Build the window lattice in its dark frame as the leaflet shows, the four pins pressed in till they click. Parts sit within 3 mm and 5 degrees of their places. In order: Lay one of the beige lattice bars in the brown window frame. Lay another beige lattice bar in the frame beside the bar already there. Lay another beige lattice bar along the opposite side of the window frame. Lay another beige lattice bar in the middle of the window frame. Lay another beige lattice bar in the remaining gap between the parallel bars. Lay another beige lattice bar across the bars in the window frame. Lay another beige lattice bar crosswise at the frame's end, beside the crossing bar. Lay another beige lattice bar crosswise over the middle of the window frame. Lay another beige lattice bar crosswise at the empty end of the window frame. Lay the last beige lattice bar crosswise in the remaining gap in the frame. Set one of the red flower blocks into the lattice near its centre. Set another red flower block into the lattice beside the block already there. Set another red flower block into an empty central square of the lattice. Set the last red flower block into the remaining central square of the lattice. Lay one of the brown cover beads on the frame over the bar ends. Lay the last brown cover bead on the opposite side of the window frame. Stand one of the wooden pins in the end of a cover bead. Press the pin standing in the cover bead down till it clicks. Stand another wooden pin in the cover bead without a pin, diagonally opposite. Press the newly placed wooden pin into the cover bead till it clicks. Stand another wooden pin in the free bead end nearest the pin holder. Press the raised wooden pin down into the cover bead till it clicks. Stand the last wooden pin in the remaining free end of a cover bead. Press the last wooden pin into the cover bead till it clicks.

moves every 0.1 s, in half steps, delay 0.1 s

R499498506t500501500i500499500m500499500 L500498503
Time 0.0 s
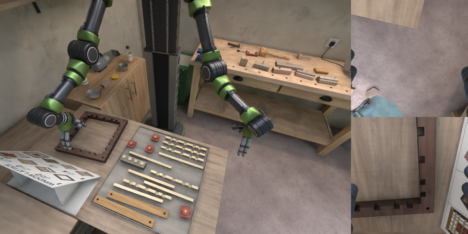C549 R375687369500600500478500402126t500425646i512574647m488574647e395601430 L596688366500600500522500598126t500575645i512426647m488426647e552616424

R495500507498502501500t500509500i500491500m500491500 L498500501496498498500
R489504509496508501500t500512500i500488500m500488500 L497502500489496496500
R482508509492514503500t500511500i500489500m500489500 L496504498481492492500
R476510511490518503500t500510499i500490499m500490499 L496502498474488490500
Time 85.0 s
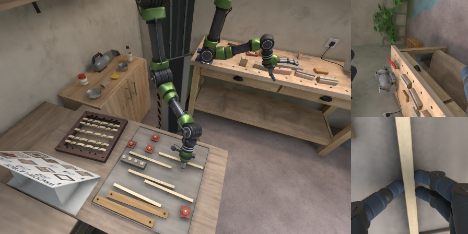C549 R521715349504599512533488594011t500486645i512513647m488513646e485634432 L677643470587542473460591512126t500575645i512426647m488426647e559635507

Rt500530482i500476488m500477488
Rt500528484
hold
hold
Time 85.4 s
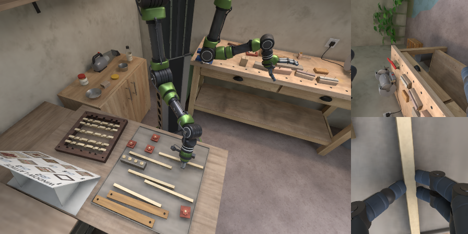C549 R521715348504599512533488594008t500489644i512513646m488513646e485634432 L677643470587542473460591512126t500575645i512426647m488426647e559635507

R498484501
R497468502
R489446506500502500500
R476430508500506500500
R444426516500516500500
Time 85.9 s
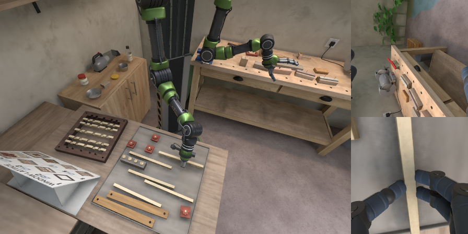C549 R521710349504599512533488594008t500488644i512513646m488513646e484634433 L677643470587542473460591512126t500575645i512426647m488426647e559635507

R410434525500524500500
R383456533500530500500
R372476537500534500500
R366492539501536502500
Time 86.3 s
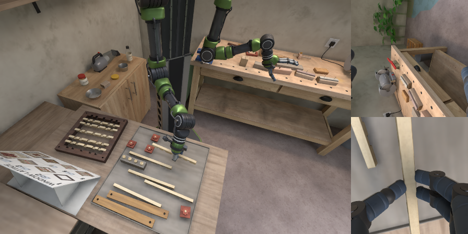C549 R508699352506599511544488589008t500489644i512513646m488513646e479635441 L677643470587542473460591512126t500575645i512426647m488426647e559635507

R364498538501536502500
R364500538501536502500
R364500538500536500500
R363500539501536502500
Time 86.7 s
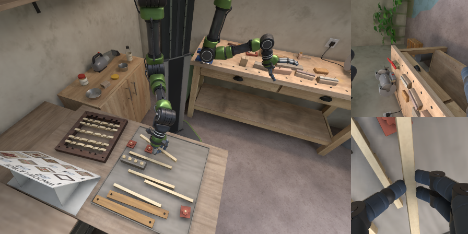C549 R485698358508599510562487577008t500489644i512513646m488513646e476636451 L677643470587542473460591512126t500575645i512426647m488426647e559635507

R363500539501536502500t500526485i500475487m500476488
R363500539501536502500
R363500539501536502500
R363500539501536502500
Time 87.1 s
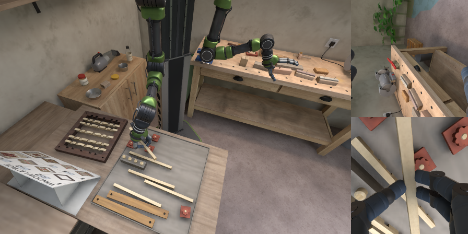C549 R461698364511599508577486562008t500488644i512513646m488513646e477635456 L677643470587542473460591512126t500575645i512426647m488426647e559635506

R363500536501538502500
R362500537501538502500
R363500539501536502500
R363500539501536502500
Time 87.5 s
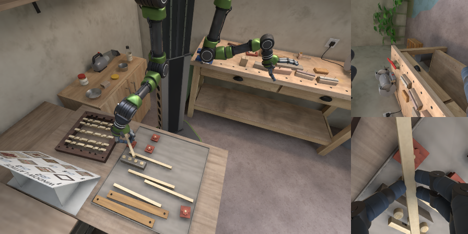C549 R438698371513599506589485543008t500488644i512513646m488513646e479635454 L677643470587542473460591512126t500575645i512426647m488426647e559635506

R362498537501536502500
R362500537501536502500
R362500537501536502500
R362500537500536503500
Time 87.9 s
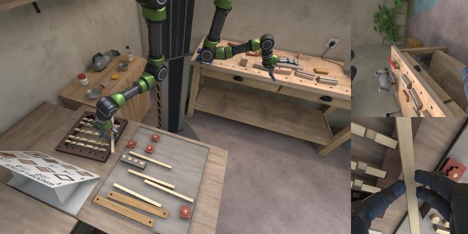C549 R414698377515599503596485523008t500488644i512513646m488513646e476636447 L677643470587542473460591512126t500575645i512426647m488426647e559635506

R362498537500536503500
R363498539501536502500
R364500538501536502500
R370508535500534500500
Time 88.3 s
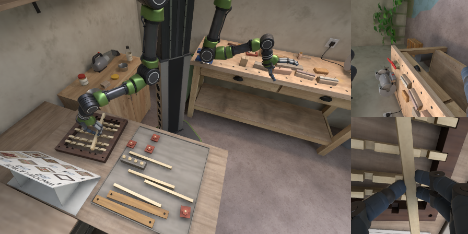C549 R390698383515599500599485501008t500488644i512513646m488513646e465635439 L677643470587542473460591512126t500575645i512426647m488426647e559635506

R383518533500532500500
R409530526501526502500t500526486m500476487
R435538521501518502500
R464536513
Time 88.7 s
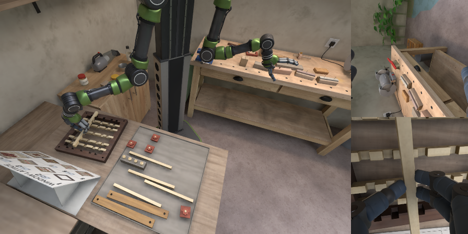C549 R370701388516599497597484482008t500488644i512513646m488513646e451631432 L677643470587542473460591512126t500575645i512426647m488426647e559635506

R482528506
R494514502500502503500
hold
R501500502
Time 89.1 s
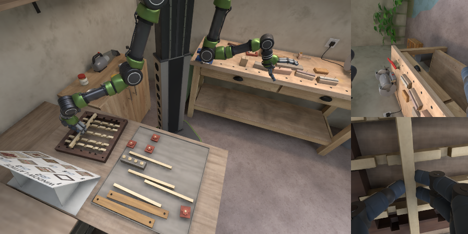C549 R365707390515599497596485478008t500488644i512513646m488513646e446629430 L677643470587542473460591512126t500575645i512426647m488426647e559635506

hold
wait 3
R502498503
hold
hold
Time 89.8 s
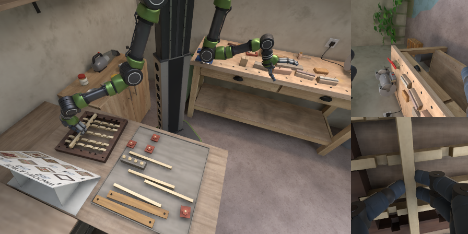C549 R365707390514599497596485478008t500488644i512513646m488513646e446629430 L677643470587542473460591512126t500575645i512426647m488426647e559635507

hold
R501498502
R504500502504500505500
R507502499507500509500
R507504499
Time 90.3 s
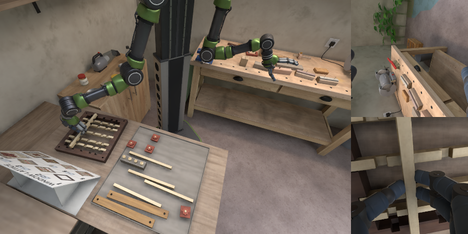C549 R365708390513599498597487477008t500488644i512513646m488513646e446629430 L677643470587542473460591512126t500575645i512426647m488426647e559635507

R504506499
R501508502t500525487i500475487m500476487
R500510503
R498510501
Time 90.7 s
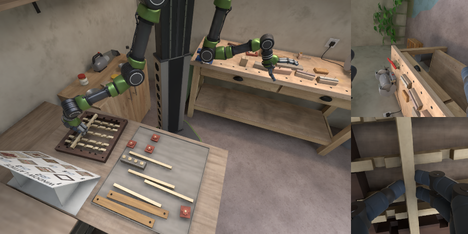C549 R366709390510599500597490477008t500488644i512513646m488512645e448629430 L677643470587542473460591512126t500575645i512426647m488426647e559635507

R500512503
R501510502
R501510502
R501510502
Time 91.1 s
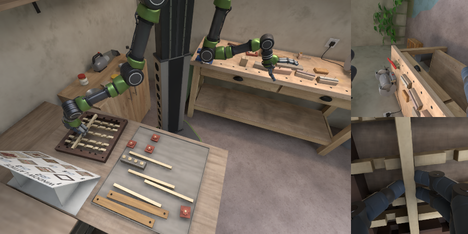C549 R365711390510599500597490477008t500488644i512512646m488512645e447629429 L677643470587542473460591512126t500575645i512426647m488426647e559635507

R501514502
R501512502
R501510502
R502506503
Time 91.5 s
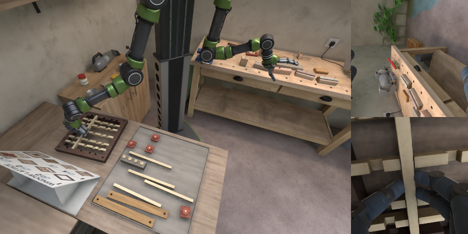C549 R365713389510599500597490477008t500487644i512512646m488512645e446629429 L677643470587542473460591512126t500575645i512426647m488426647e559635507

hold
hold
hold
hold
Rt500514494i500487495m500488495
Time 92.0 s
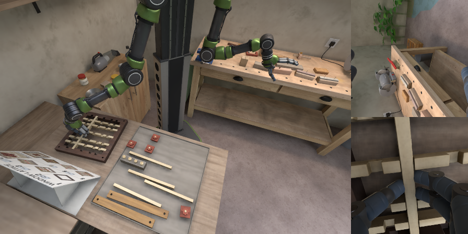C549 R366714390510599500597490477008t500487645i512512646m488512645e446629429 L677643470587542473460591512126t500575645i512426647m488426647e559635507

Rt500499500i500499500m500499500
Rt500498500i500501500m500501500
Rt500498500i500503500m500503500
Rt500499500
hold
R498498501
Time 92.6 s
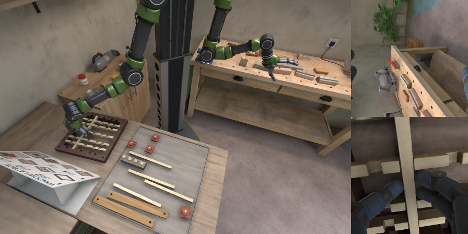C549 R366714390510599500597490477014t500484645i512515646m488515645e446629429 L677643470587542473460591512126t500575645i512426647m488426647e559635507

Rm500499500
Rt500499500i500501500m500500501
R501494502m500500501
R501484502m500501500
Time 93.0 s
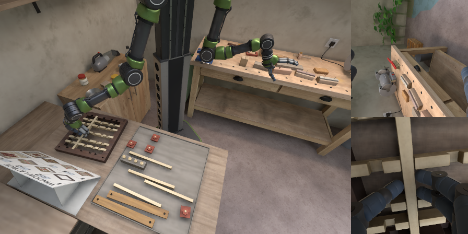C549 R365714390510599500597490477015t500484645i512516646m488515646e446629429 L677643470587542473460591512126t500575645i512426647m488426647e559635507

R501472502t500499500i500501500
R506456501500498500500t500498500m500501500
R515440496500494500500i500501500m500502500
R539432488500486500500m500502501
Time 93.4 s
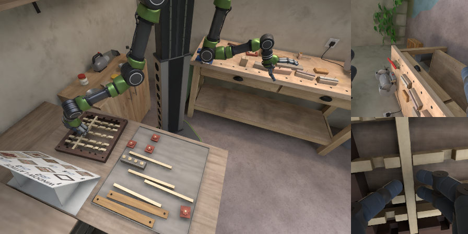C549 R366709389510599500597490478017t500482645i512516646m488516646e447629430 L677643470587541473460591512126t500575645i512426647m488426647e559635507

R571438477500474500500i500501501
R601454467500464500500
R619476458499456498500
R625490455499454498500
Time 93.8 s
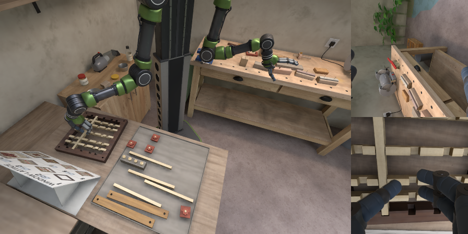C549 R378699385509600502599491493020t500481645i512518647m488518647e457633434 L677643470587542474460591512126t500575645i512426647m488426647e559635507

R628498456499454498500
R627500454499454498500
R627500454498454497500
R625500455498454497500
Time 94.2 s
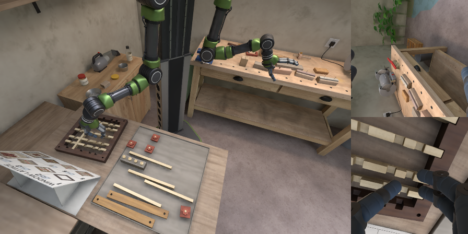C549 R400698377509600504597491521020t500481645i512518647m488518647e470635441 L677643470587542474460591512126t500575645i512426647m488426647e559635507

R625500455499454496500
R625500455500454497500
R627500454500454497500
R627500454498454497500
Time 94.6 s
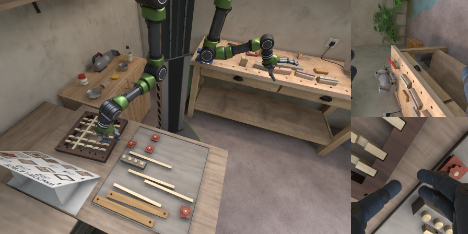C549 R422698369508599507588490547020t500481645i512518647m488518647e476636447 L677643470587542474460591512126t500575645i512426647m488426647e559635507

R627498454498452497500
R627500454499452496500
R627500454499454496500
R627500454499454496500
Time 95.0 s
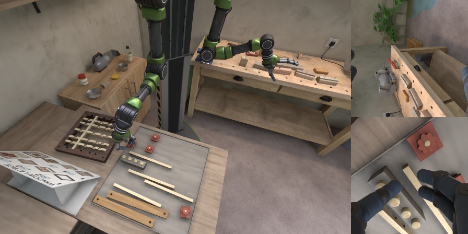C549 R444698361507599509571489570020t500481645i512518647m488518647e477636451 L677643470587542474460591512126t500575645i512426647m488426647e559635507

R627500454499454496500
R622508455500456497500
R614520457500458497500
R594534464499466498500
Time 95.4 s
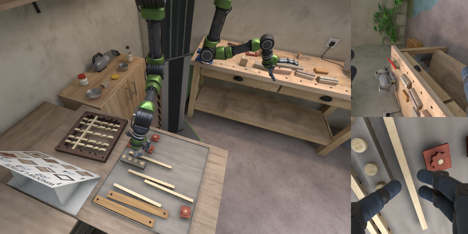C549 R466699354505599511549488586020t500481645i512518647m488518647e476636449 L677643470587542474460591512126t500575645i512426647m488426647e559635507

R570542473498474497500
R545544485499484498500
R524534492
R509522498499496498500
